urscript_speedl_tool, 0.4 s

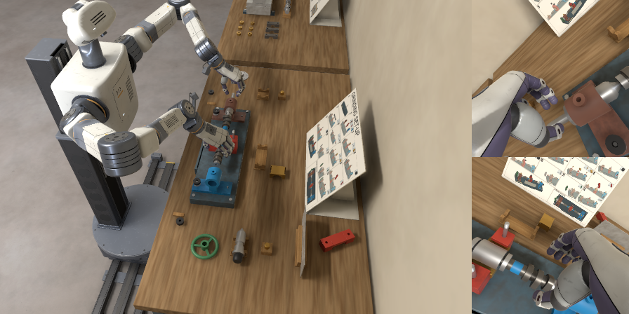R -67 997 964, 3 99 16, 99 0 -15, 61, tips 15 9 124, 21 84 125, 4 85 125, -13 84 122, -27 87 109. L -15 1010 1306, 1 100 5, -99 0 15, 30, tips 15 -24 124, 24 -70 125, 6 -69 125, -10 -40 66, -21 -39 59. Base. Camera 1145, 0 74 68, 100 0 0

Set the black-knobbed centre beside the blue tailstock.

speedl(in_tool([0.000, 0.000, 0.000, 0.00, 0.00, 0.00]), a=5) # right
rq_move(89) # right
set_thumb([0.000, -0.003, 0.002]) # right
set_index([0.000, 0.007, 0.002]) # right
set_middle([0.000, 0.004, 0.001]) # right
set_ring([0.000, -0.006, -0.001]) # right
set_little([0.000, 0.000, 0.000]) # right
speedl(in_tool([0.000, -0.001, -0.002, 0.00, 0.00, 0.00]), a=5) # left
rq_move(175) # left
set_thumb([0.000, 0.000, 0.000]) # left
set_index([0.000, 0.000, 0.000]) # left
set_middle([0.000, 0.000, 0.000]) # left
set_ring([0.000, 0.000, 0.000]) # left
set_little([0.000, 0.000, 0.000]) # left
set_base([0.000, 0.000, 0.000])
